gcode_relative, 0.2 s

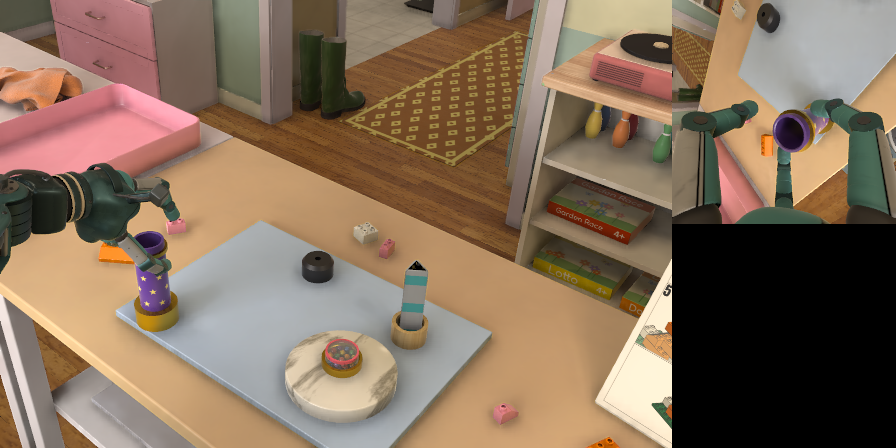R 488 19 911, 57 -23 -79, -73 29 -62, 70, tips 0 -43 152, 38 22 153, -38 22 153. Camera -255 -464 1519, 80 23 -56, 30 -95 3

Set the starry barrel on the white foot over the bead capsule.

G91 G1 X-0.4 Y0.4 Z-8.9 A0.0 B0.0 C0.0 S47.3
M100 (thumb) 0.0 6.8 0.1
M100 (index) -6.1 -3.2 0.1
M100 (middle) 6.1 -3.2 0.1
